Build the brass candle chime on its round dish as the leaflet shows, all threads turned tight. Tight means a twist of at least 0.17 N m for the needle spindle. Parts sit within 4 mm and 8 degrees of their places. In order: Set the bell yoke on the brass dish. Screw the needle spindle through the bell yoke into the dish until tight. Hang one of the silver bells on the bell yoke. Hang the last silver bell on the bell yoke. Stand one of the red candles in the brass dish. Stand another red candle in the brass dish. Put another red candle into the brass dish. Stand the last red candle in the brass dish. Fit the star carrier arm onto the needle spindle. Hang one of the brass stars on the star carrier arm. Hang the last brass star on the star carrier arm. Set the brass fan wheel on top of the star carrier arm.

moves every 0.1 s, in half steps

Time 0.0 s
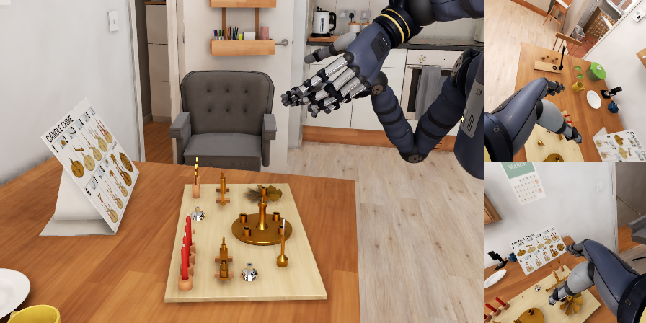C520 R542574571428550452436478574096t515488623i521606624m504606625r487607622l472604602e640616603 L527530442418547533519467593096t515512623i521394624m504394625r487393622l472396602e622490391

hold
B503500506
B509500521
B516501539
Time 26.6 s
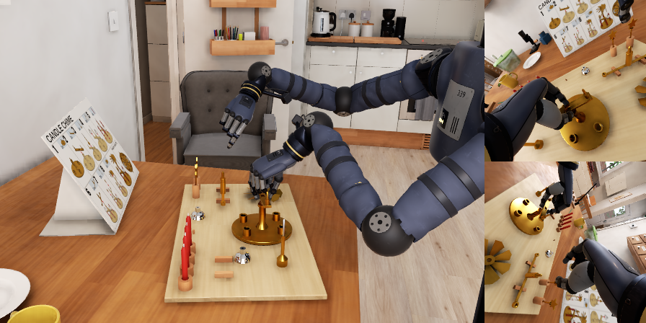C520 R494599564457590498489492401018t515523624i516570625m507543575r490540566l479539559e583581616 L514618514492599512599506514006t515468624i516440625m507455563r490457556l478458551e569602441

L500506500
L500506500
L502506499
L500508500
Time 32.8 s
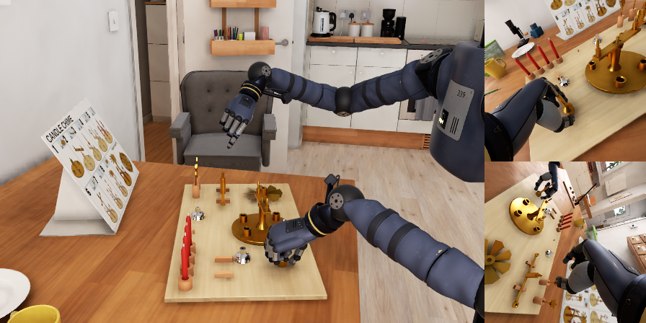C520 R494599564457590498489492401018t515523624i516570625m507543575r490540566l479539559e583581616 L524638474496596528599507491017t515476624i515431625m506456574r490460566l479461559e599604394

Lt500497500i500504500
Lt500497500i500504500
Lt500496500i500505500
Lt500497500i500505500
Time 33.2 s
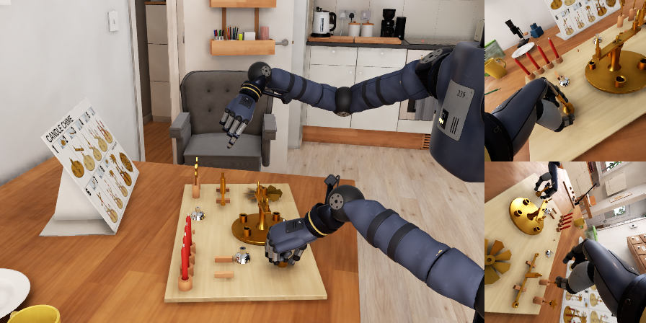C520 R494599564457590498489492401018t515523624i516570625m507543575r490540566l479539559e583581616 L524638474496596528599507491014t515474624i515434625m506456574r490459566l479461560e599604394

hold
Lt500497500
Lt500499500i500503499l500500499
Lt500495499i501508498m500500498r500500499l500500498
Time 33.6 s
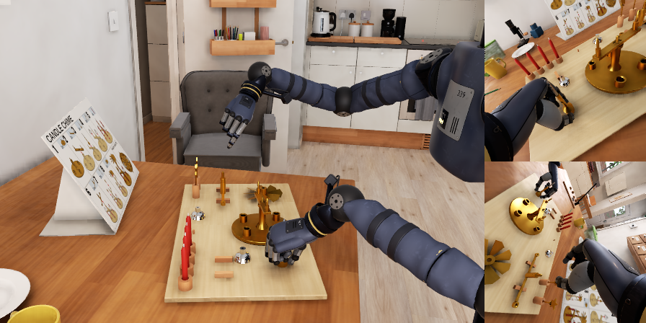C520 R494599564457590498489492401018t515523624i516570625m507543575r490540566l479539559e583581616 L524638474496596528599507491011t515472624i515437625m506456574r490459566l478461560e599604394

Lt501490497i502512496m500500497r500500497l501500497
Lt501488497i502512496m500500497
Lt501487497i502512497m500500497r500500497l501499497
Lm500500497r500500497
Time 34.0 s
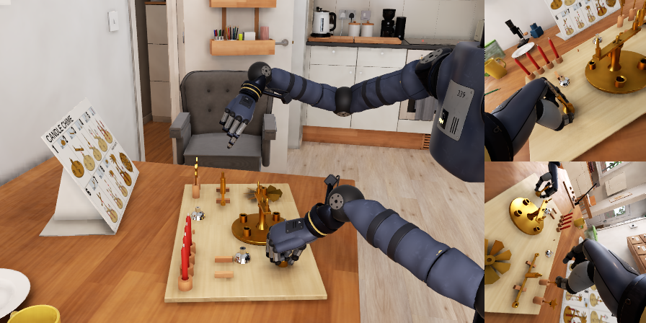C520 R494599564457590498489492401018t515523624i516570625m507543575r490540566l479539559e583581616 L524638474496596528599507491009t516472624i516438625m507456571r490460563l479460557e599604394

Lm500500497l500500498
Li502512496m500500497r500500497l500500498
hold
L500488500500498500500m500500497r500499497l500499498
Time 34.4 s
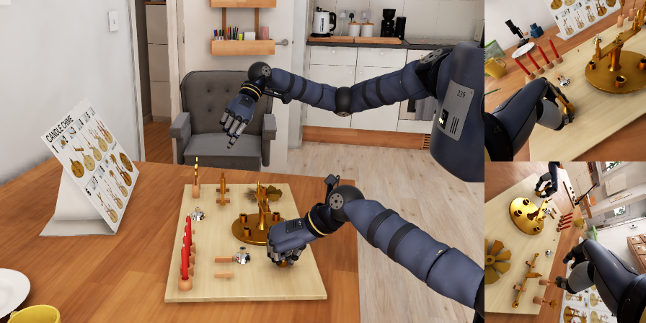C520 R494599564457590498489492401018t515523624i516570625m507543575r490540566l479539559e583581616 L524638474496596528599507491009t515471624i516438625m507456567r491460559l479460554e599604394

L500466503500496500500
L497438510500488500500i501512496m500500497l500499498
L497418520499480498500r499499499
L494408535500474500500
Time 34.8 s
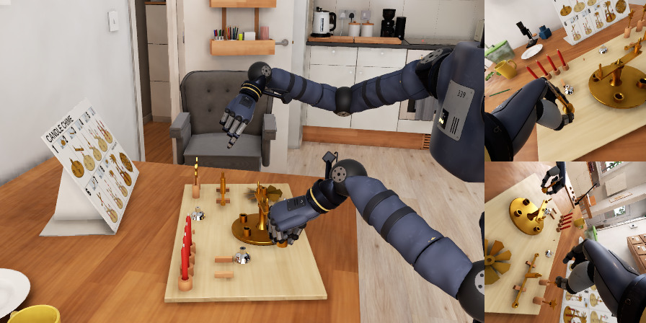C520 R494599564457590498489492401018t515523624i516570625m507543575r490540566l479539559e583581616 L523624477493596528600507502009t515471624i515438625m507456564r490458557l478459551e595604397

L490406550500468500500m500499499r499499499l500499499e423504577
L485414566498464501500e411500604
L481426582497464500500e411494624
L479444596499464498500e420488637
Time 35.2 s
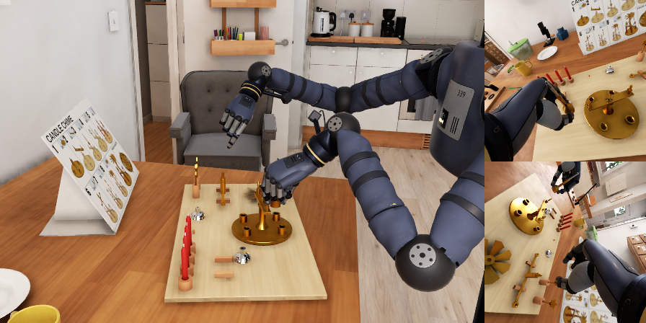C520 R494599564457590498489492401018t515523624i516570625m507543575r490540566l479539559e583581616 L519607492486596524596507528010t515471624i515438625m507455563r490458556l478458551e578604418

L478462604500464500500e428472631
L480490600500466500500e444466612
L481518589500472500500e471480594
L487536562500480500500e494500569
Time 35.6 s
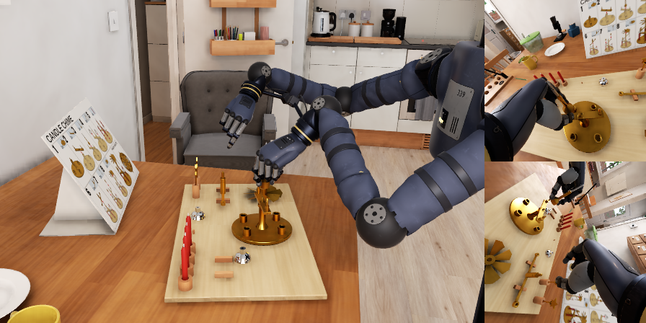C520 R494599564457590498489492401018t515523624i516570625m507543575r490540566l479539559e583581616 L515607512481596521587506549010t515471624i515438625m507455563r490458556l478458551e566599443

L496542528500488500500e508512531
L499532506501494502500
L502514499501498502500
hold
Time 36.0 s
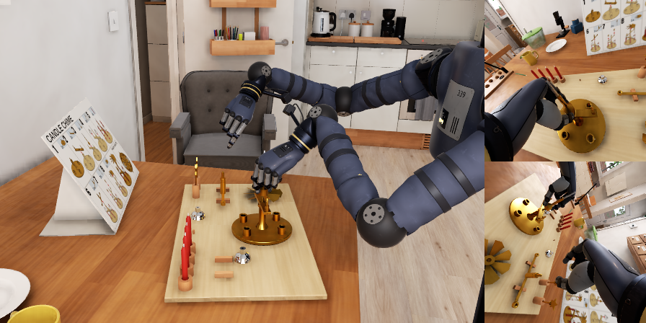C520 R494599564457590498489492401018t515523624i516570625m507543575r490540566l479539559e583581616 L514613514480596520585507553010t515471624i515438625m507455563r490458556l478458551e568601447

L500500500
hold
hold
L499502498498500501500
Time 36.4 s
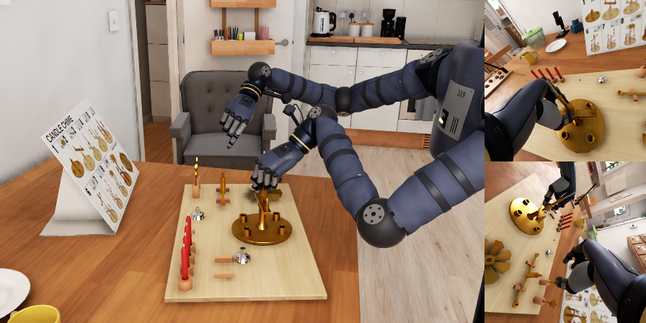C520 R494599564457590498489492401018t515523624i516570625m507543575r490540566l479539559e583581616 L514613514480596520585507553010t515471624i515438625m507455563r490458556l478458551e568601447

L499506498
L499510498
L502510499
L502508499
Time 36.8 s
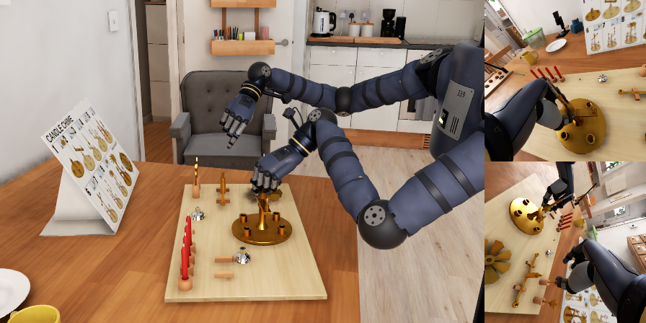C520 R494599564457590498489492401018t515523624i516570625m507543575r490540566l479539559e583581616 L514615513479596519585508553010t515471624i515438625m507455563r490458556l478458551e568602446

L500506500
L500508500
L500510500
L499510498
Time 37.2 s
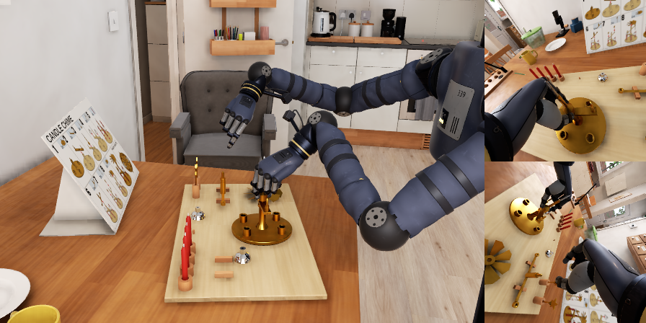C520 R494599564457590498489492401018t515523624i516570625m507543575r490540566l479539559e583581616 L514617514480596519585508552010t515472624i515439625m507455563r490458556l478458551e569602446

L499506498
L499504498
L499504498
hold
Lt502487496i502510497r500499500
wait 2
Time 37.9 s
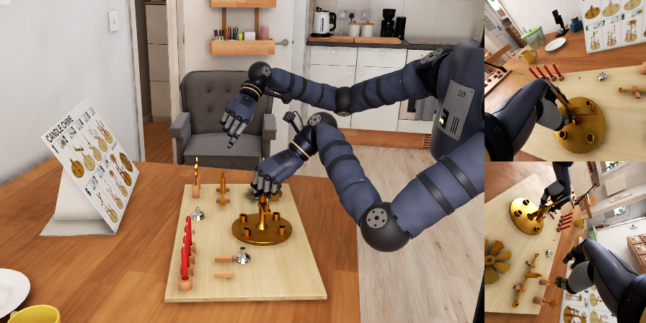C520 R494599564457590498489492401018t515523624i516570625m507543575r490540566l479539559e583581616 L514617514479596519585508552010t516472624i516439625m507455563r490457556l478458551e569603446

L499504498500502500500
L499504498500508500500
L497502500500522500500t501488497i501510497
L496502498499540498500
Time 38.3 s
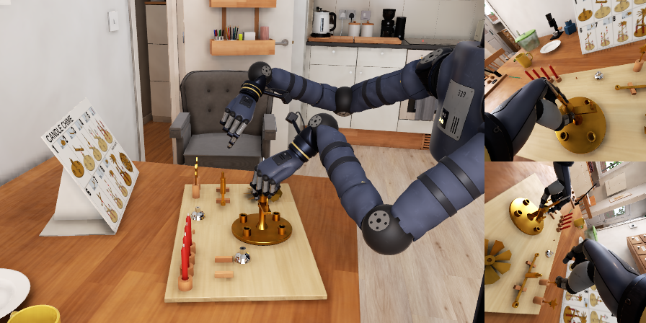C520 R494599564457590498489492401018t515523624i516570625m507543575r490540566l479539559e583581616 L514617514482596521590508542010t516471624i516438625m507455563r490457556l478458551e569603443

L494504499499564498500e498488427
L494504499500582500500
L494504499500590500500
L493504500500592500500t500489497i501509497e496464421
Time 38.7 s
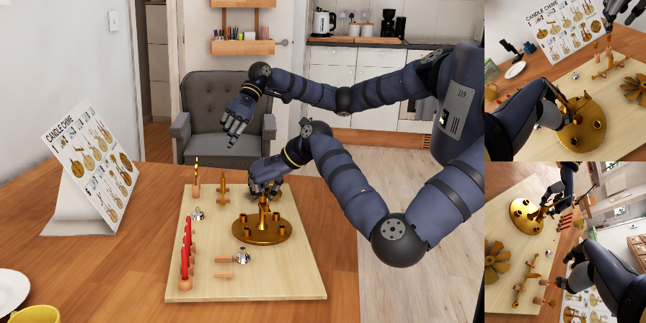C520 R494599564457590498489492401018t515523624i516570625m507543575r490540566l479539559e583581616 L514617514497596527599507485010t517471624i515438625m507455563r490457556l478458551e569599427

L494504502502592499500
L496504501502592499500
L494504502502592499500
L495504504502592499500
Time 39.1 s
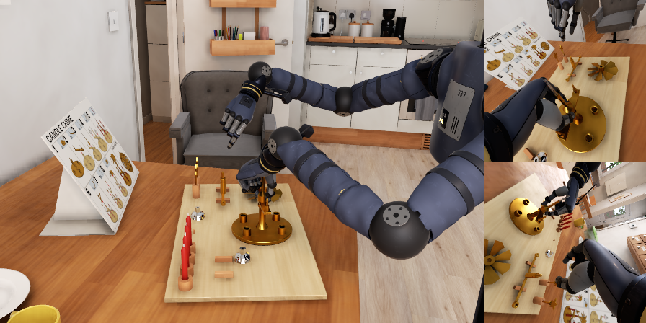C520 R494599564457590498489492401018t515523624i516570625m507543575r490540566l479539559e583581616 L513618514515596522567506426010t517471624i515438625m507455563r490457556l478458551e565589419

L496504505502592499500
L496504505503592500500
L499502506503592500500
L499502506502590499500
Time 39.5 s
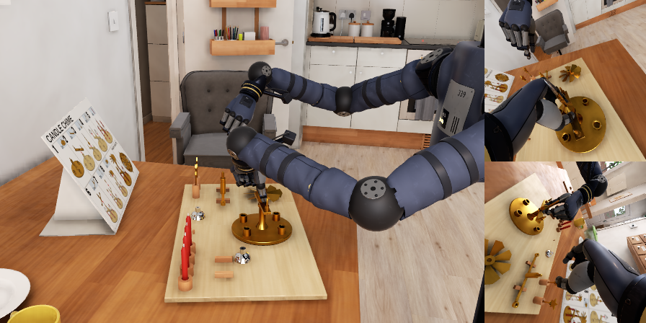C520 R494599564457590498489492401018t515523624i516570625m507543575r490540566l479539559e583581616 L513618514526596509507507401010t517471624i515438625m507455563r490457556l478458551e558583430

L499502506500574500500
L501502504500554500500t498489497i502511497
L502502503500532500500
L501502502500516500500
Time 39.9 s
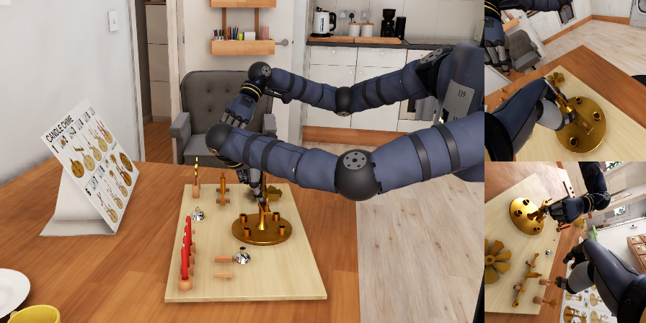C520 R494599564457590498489492401018t515523624i516570625m507543575r490540566l479539559e583581616 L514618515528596500473507404010t517471624i516438625m507455563r490457556l478458551e553576446

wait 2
Lt499492498i501508498
Lt499497499i500503499
Lt500501500i500499500
L500502500500496500500t500502500i500498500
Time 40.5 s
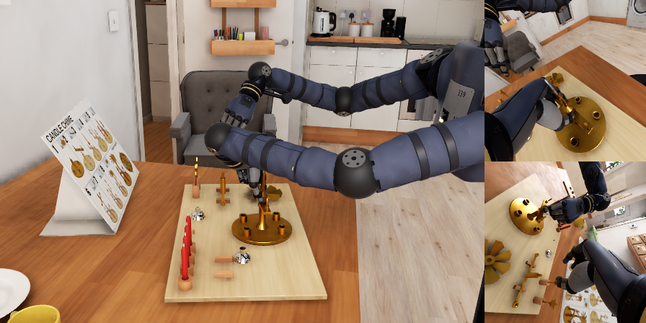C520 R494599564457590498489492401018t515523624i516570625m507543575r490540566l479539559e583581616 L514618515528596499472507404012t517472624i515436625m507455563r490457556l478458551e553576447

L500502500500478500500t500503500i500497500
L500498497500456500500
L501496494501428502500t500502500i500498500
L500496493501406502500t500501500i500498500m500501502r500501501l500501501
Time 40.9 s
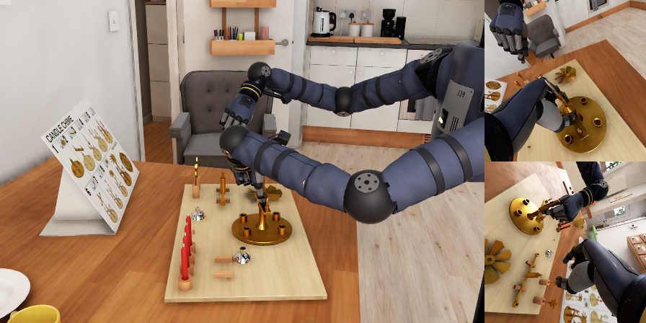C520 R494599564457590498489492401018t515523624i516570625m507543575r490540566l479539559e583581616 L513618515525596510513507401016t516475624i515433625m507455563r490457556l478458551e556582435

L502498493500402500500t499500500i500498500m500501505r500500503l501503503
L505500496502408499500i500498500m500502507r500502506l501503504
L506500498502412499500m500501507r500501503l501501505e532528453
L506500498500412500500m500500502r500503504l500500503
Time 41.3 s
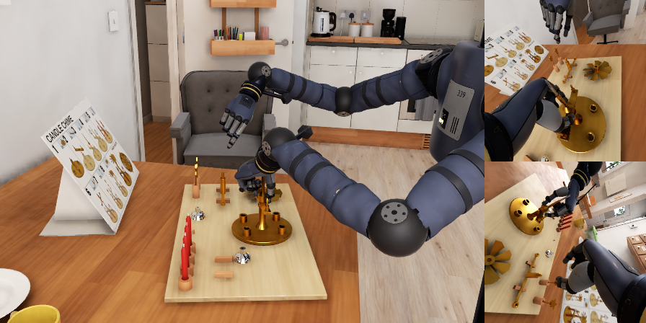C520 R494599564457590498489492401018t515523624i516570625m507543575r490540566l479539559e583581616 L514617514514596524572507431016t515475624i515431625m507457571r490459561l479461556e564588419

L506500498500410500500t500501501m500500502r500502503l501501503
L506500498500402500500m499500502r500501503l500500502
L504500499500396500500l500500502
L504500502498392501500m500499502r500499502
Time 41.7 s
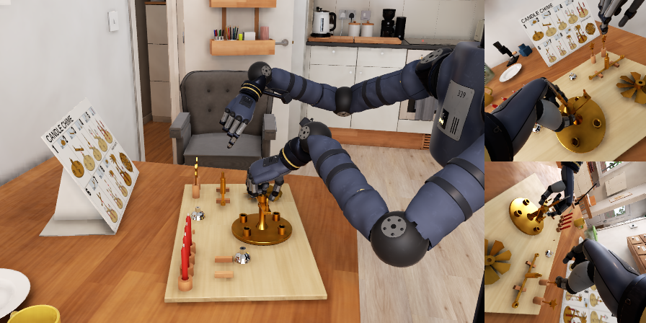C520 R494599564457590498489492401018t515523624i516570625m507543575r490540566l479539559e583581616 L514617514494596528600507497017t515476625i516431625m506457573r490460565l478461559e568597424

L507502502498398501500t500494500i500504500
L506502501500418500500l501500501
L503504500499442498500t499494500i499504500
L502504499499466498500t500500499i500504500
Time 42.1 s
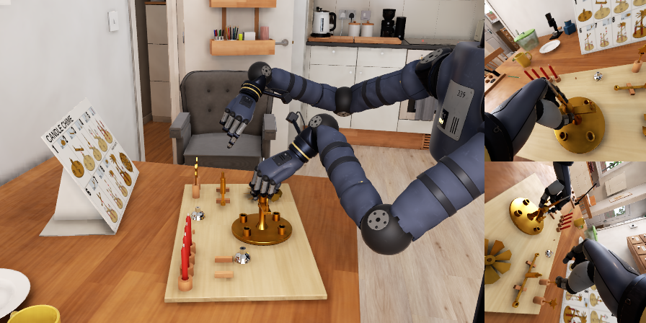C520 R494599564457590498489492401018t515523624i516570625m507543575r490540566l479539559e583581616 L514617514480596522587507548011t515472625i515435625m507456574r490460566l479461560e569602442

L502504499497484500500t500500499i500505500
Li500505500
L500502500499508498500t500496499i500502499
L500502500499526498500t500491498i501506497m500500498r500500498l500500498
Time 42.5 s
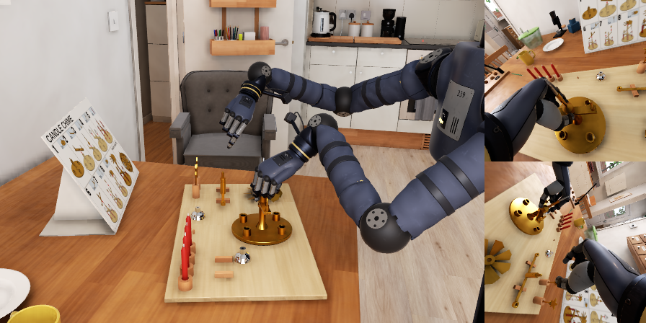C520 R494599564457590498489492401018t515523624i516570625m507543575r490540566l479539559e583581616 L514618514481596521588507548011t515472624i515437625m507456574r490460566l479461560e569602444

L499502498499544498500t501486497i502511496m500500497r500500497l500500497e498490447
L496500498500566500500i502512496m500500497r500500497l501500497
L496500498500584500500m500500497r500500497l501499497
L494500499502592499500m500500497r500500497
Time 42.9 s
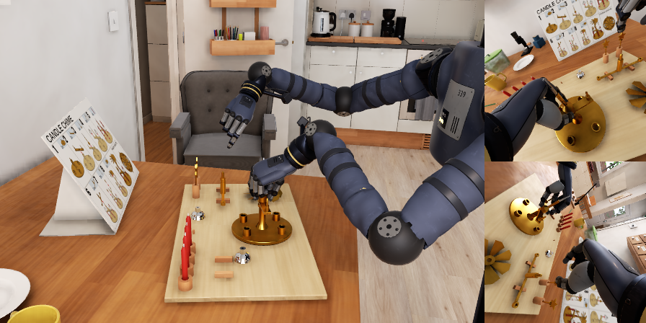C520 R494599564457590498489492401018t515523624i516570625m507543575r490540566l479539559e583581616 L514618514494596527600507498009t516470624i515437625m507456570r490460562l479460556e569599430

L494502499502592499500i502512497m500500497r500500497l500500498e494460425
L496502501502592499500m500500497r500500497l500500498
L496502501500592500500
L496502501502590499500t500489497i502513496m500500497r500499497l500499498
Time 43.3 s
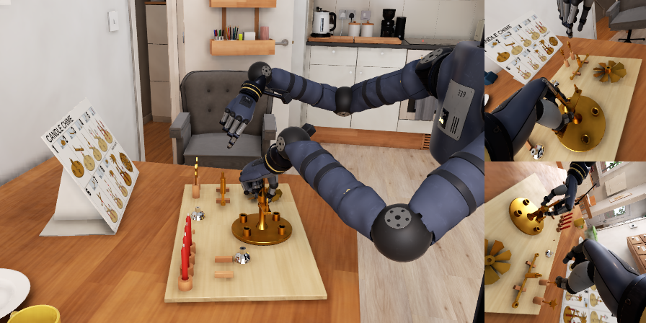C520 R494599564457590498489492401018t515523624i516570625m507543575r490540566l479539559e583581616 L514618514512596524576506436009t516470624i515437625m507456567r490460559l479460553e566590418

L494502502502588499500
L495502504502588499500m500500497l500499498
L498502504502590499500
L498500504502592499500t499489497m500499498r500499499l500499499
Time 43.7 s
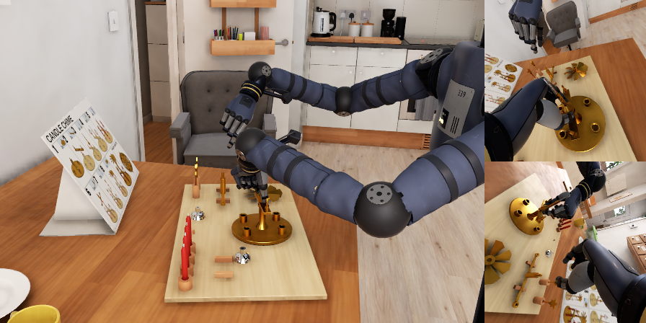C520 R494599564457590498489492401018t515523624i516570625m507543575r490540566l479539559e583581616 L514618514526596512521506403009t516470624i515437625m507456563r490459557l478459551e559584426

L498500504502588499500
L501500504501572502500
L501500502501550502500r499498500
L500500500500528500500
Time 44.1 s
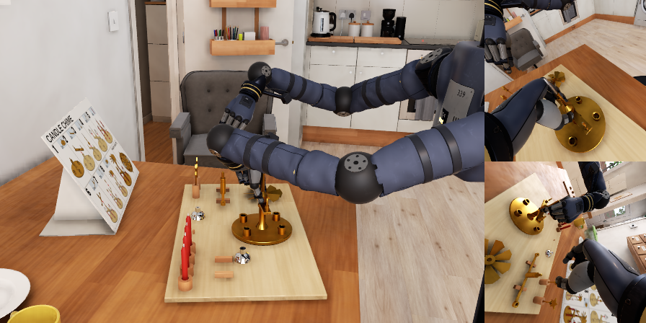C520 R494599564457590498489492401018t515523624i516570625m507543575r490540566l479539559e583581616 L514618514528596500475508403009t515470624i515437625m507455562r490457556l478458551e553577444

L500500500500512500500
L500500500498504501500
hold
L500500500500500500500
hold
Lt500492498i501509497
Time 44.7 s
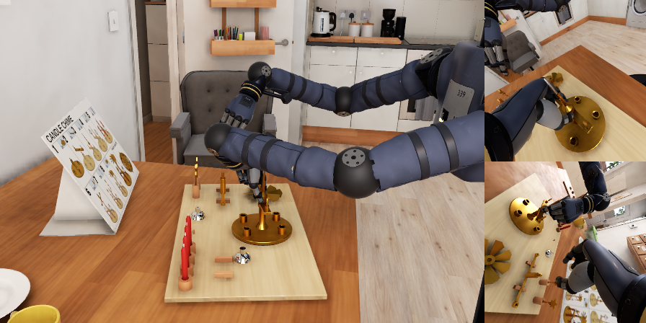C520 R494599564457590498489492401018t515523624i516570625m507543575r490540566l479539559e583581616 L514618514528596499472507404010t515471624i515436625m507455562r490457556l478458551e553575447

Lt500498499i500503499
Lt500501500i500499500
Lt500502500i500498500
L499500498500496500500t500503500i500497500
L500498497500476500500t500503500i500497500
L500496497500452500500
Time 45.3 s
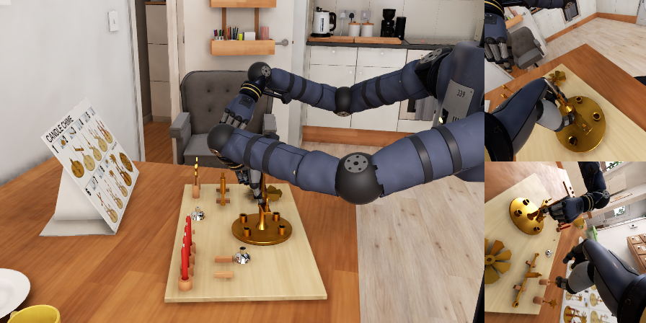C520 R494599564457590498489492401018t515523624i516570625m507543575r490540566l479539559e583581616 L513618514528596502484507402015t515474624i515433625m507455562r490457556l478458551e553577444

L500496493500424500500i500498500m500501505r500502503l500502504
L501498492500406500500t500501500m500502507r500501503l500501503
L505498494501404502500m499501508r500502506l501502506
L508498497501408502500m499500506r500501504l501501504
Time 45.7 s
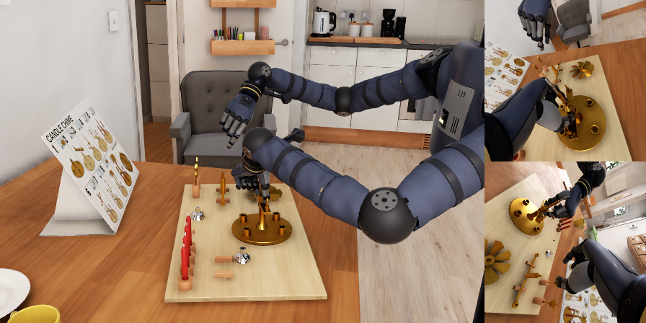C520 R494599564457590498489492401018t515523624i516570625m507543575r490540566l479539559e583581616 L513617513520596518548506412016t515475624i515431625m506457570r490459561l478461556e561585423

L506500498502412499500m500500502r500500503l500500503e531524454
L504500499502414499500m500500502r500500502l500500502
L506500501500412500500m500500502r500500502
L506500501500404500500
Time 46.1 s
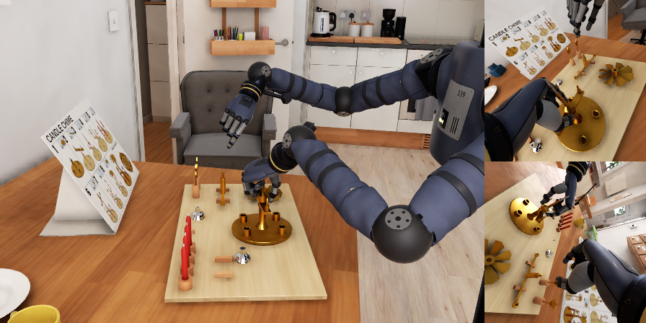C520 R494599564457590498489492401018t515523624i516570625m507543575r490540566l479539559e583581616 L514617514505596527591507460016t515475624i515431625m506457573r490459564l478461559e566591417

L506498501500396500500r500500501l501500501
L506498501500394500500r500501501
L504502502498400501500t500496500i500504500m500500501r500501501
L504504502497418500500
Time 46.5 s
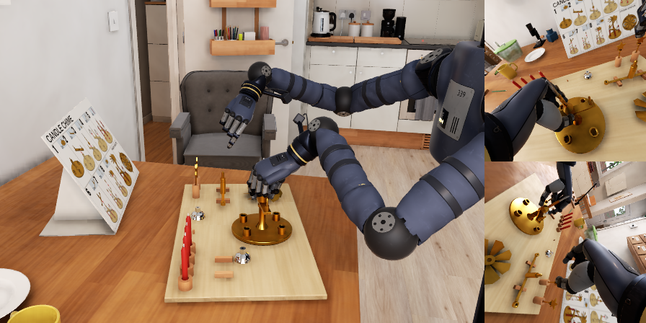C520 R494599564457590498489492401018t515523624i516570625m507543575r490540566l479539559e583581616 L514617514484596525595507531014t515474624i515432625m506457574r490460566l479461559e567599433

L504504502497440500500i500505500
L503504500497464500500t500502500i500505500
L502502499499484498500i500505500
L500502500499496498500t501499500i500502500
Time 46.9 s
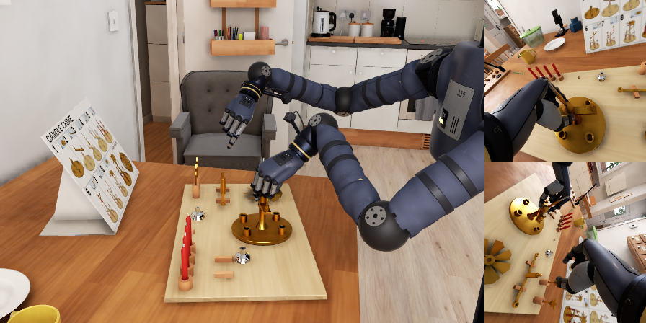C520 R494599564457590498489492401018t515523624i516570625m507543575r490540566l479539559e583581616 L514618514479596521585507552012t515474624i515437626m506457574r490460566l479461559e568601444

L500500500499508498500t501493499i501505498m500500499r500500499l500500499e494492489
L500500500499526498500t501488498i501510497m500500497r500500497l500500497
L499500498500546500500t501488497i502512496l501500497
L498500497500568500500t501487497i502512496m500500497r500500497
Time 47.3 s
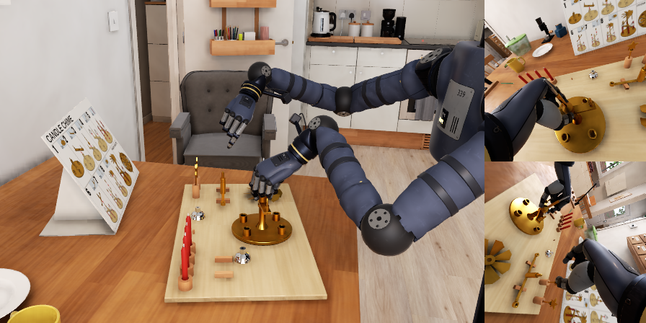C520 R494599564457590498489492401018t515523624i516570625m507543575r490540566l479539559e583581616 L514618514484596523593507536009t515471624i515438625m506457572r490460563l479461557e567600438

L496500498500584500500i502513496m500500497r500500497l501499498e501478412
L496500498500590500500m500500497l500500498
L497500500500592500500t500488497m500500497r500500497l500500498
L496502501502592499500m500500497l500500498
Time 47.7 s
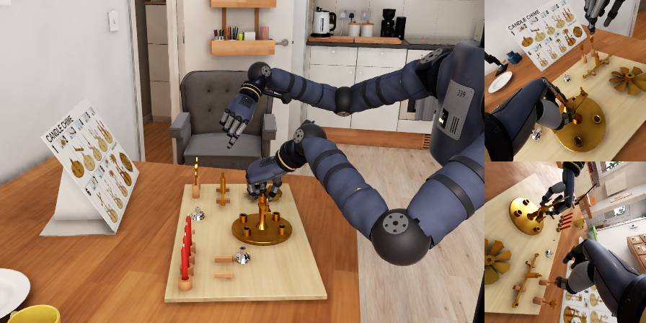C520 R494599564457590498489492401018t515523624i516570625m507543575r490540566l479539559e583581616 L514618514503596527593507464008t516470624i515437625m507456568r490460560l479461554e567594421

L496502501502590499500i502513496m500500497r500499497l500499498
L496502501502588499500
L496502501502588499500m500500497r500499498l500499498
L497500502500588500500
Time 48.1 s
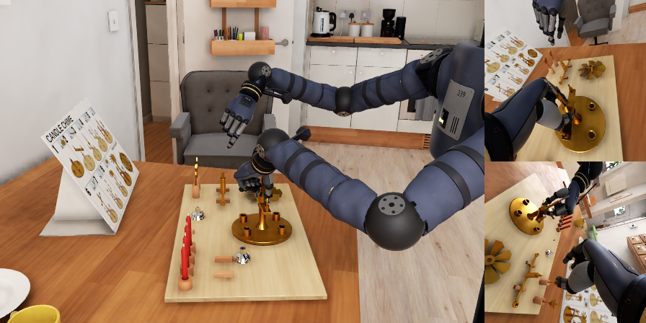C520 R494599564457590498489492401018t515523624i516570625m507543575r490540566l479539559e583581616 L514618514520596520552507415008t516470624i515437625m507456564r490459557l478459552e563585418

L497500502500590500500
L498500504502592499500m500499499r500498499l500499499
L498500504502588499500
L500500503500572500500
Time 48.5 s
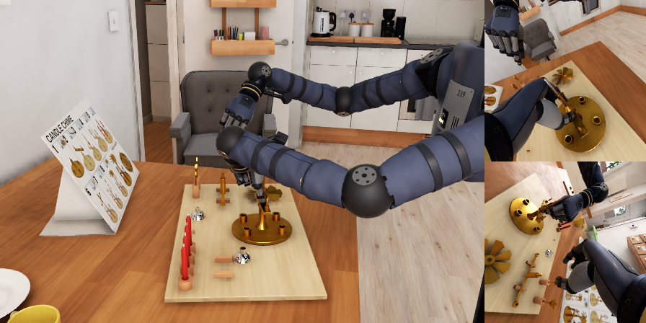C520 R494599564457590498489492401018t515523624i516570625m507543575r490540566l479539559e583581616 L513618514528596504491507401009t516470624i515437625m507456563r490457556l478458551e555580436

L501500502500552500500
L501500502500528500500
L502500499500512500500
hold
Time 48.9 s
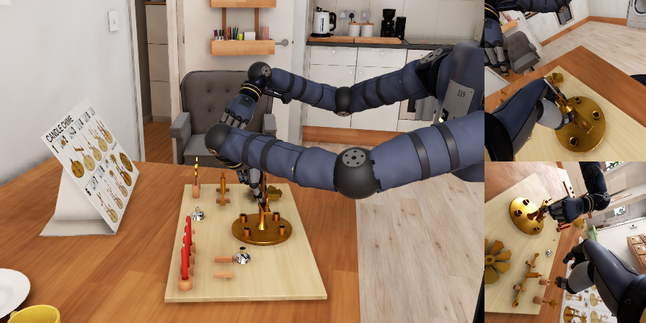C520 R494599564457590498489492401018t515523624i516570625m507543575r490540566l479539559e583581616 L514618514528596500472508404009t515470624i515437625m507455563r490457556l478458551e553575446

hold
Lt499490497i502512496
Lt500495499i501506499
Lt501500500i500499500
Lt500502500i500499500
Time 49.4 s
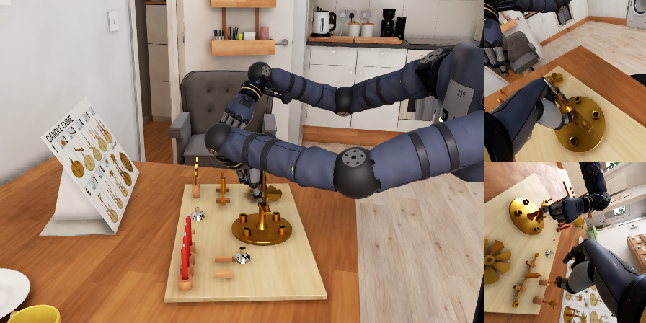C520 R494599564457590498489492401018t515523624i516570625m507543575r490540566l479539559e583581616 L514618514528596499472508404010t515471624i515436626m507455563r490457556l478458551e553575446

L500500500498496501500t500503500i500498500
L499498498498478501500t500504500i500497500
L500498497500456500500
L501496494500428500500i500497500m500501504r500500503l500501503
